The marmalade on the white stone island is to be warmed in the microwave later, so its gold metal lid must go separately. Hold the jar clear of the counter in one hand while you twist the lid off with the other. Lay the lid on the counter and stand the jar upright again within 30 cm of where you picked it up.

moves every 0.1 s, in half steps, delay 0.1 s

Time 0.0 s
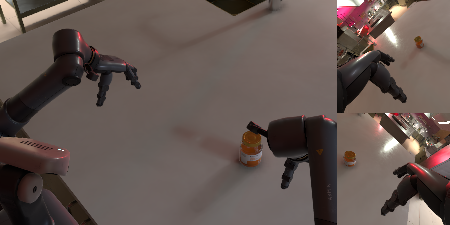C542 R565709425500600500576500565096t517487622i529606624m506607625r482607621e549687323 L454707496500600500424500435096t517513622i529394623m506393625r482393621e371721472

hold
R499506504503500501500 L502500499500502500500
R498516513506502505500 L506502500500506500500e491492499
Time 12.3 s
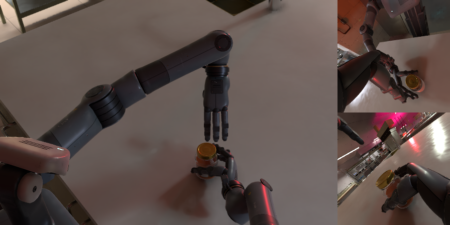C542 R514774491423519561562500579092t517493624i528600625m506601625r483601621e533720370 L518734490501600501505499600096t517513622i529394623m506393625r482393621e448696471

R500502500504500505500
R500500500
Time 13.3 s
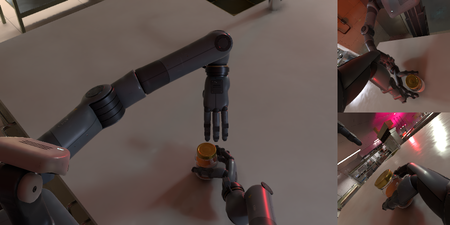C542 R514774491422517561562500579079t517499624i528594625m506595625r483594621e532722370 L518734490501600501505499600096t517513622i529394623m506393625r482393621e448696471

Rt500510500i499491500m500488500r501489500
Rt500511500i499490500m500488500r501488500
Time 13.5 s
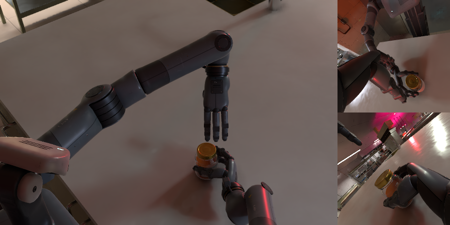C542 R514774491422517561562500579067t517505624i527589625m506588625r484588621e532722370 L518734490501600501505499600096t517513622i529394623m506393625r482393621e448696471

Rt500499500i499491500m500501500r500502500
Rt500509500i500500499m500499499r500499500
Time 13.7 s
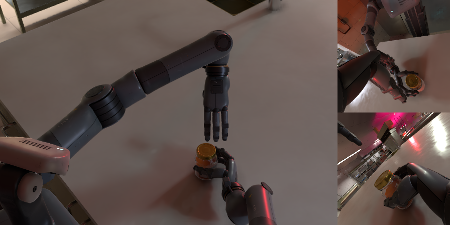C542 R514774491422517561562500579064t517504624i527584625m506584625r484584621e532722370 L518734491501600501505499600096t517513622i529394623m506393625r482393621e448696471

Rt501523499i500496500m500497499r500499499
Rt502535495i499489499m500491498r500496499
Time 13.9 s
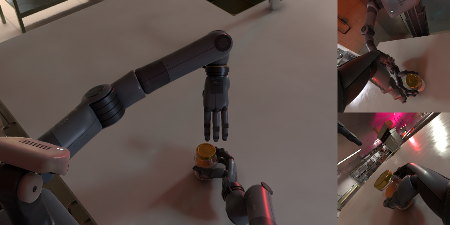C542 R514774491422517561562500579064t517506624i527586625m506586625r484586621e532722370 L518734490501600501505499600096t517513622i529394623m506393625r482393621e448696471

R502496499t502532496i499487500 L500500500500502500500
R500486500t502532495i499484498m500488498r500495500 L499500498500506500500
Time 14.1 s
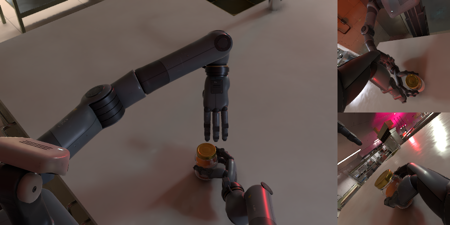C542 R514774491422517561562500579062t517508624i527586625m506586624r484586621e532722370 L518734490501600501505499600096t517513622i529394623m506393625r482393621e448696471

R500470500t502531495 L501502496500512500500e508482493
R500454500 L501502496500518500500e519468486
